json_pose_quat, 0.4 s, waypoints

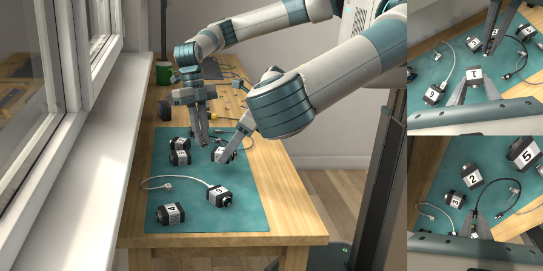R 535 7 61, -17 29 -94, -86 -50 0, 14. L 473 91 57, 44 -16 -88, -36 -93 -1, 44. Base. Camera 606 1150 611, -6 -91 -42, -100 5 3
{"right": {"position": [0.535, 0.007, 0.061], "rotation": [0.086, -0.854, 0.491, 0.150], "gripper": 0.014}, "left": {"position": [0.473, 0.091, 0.057], "rotation": [0.038, 0.954, -0.180, 0.238], "gripper": 0.044}, "base": [0.000, 0.000, 0.000]}

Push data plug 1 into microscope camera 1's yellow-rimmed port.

{"right": {"position": [0.531, 0.018, 0.064], "rotation": [0.083, -0.866, 0.470, 0.150], "gripper": 0.000}, "left": {"position": [0.485, 0.106, 0.059], "rotation": [0.115, 0.860, -0.442, 0.226], "gripper": 0.033}}
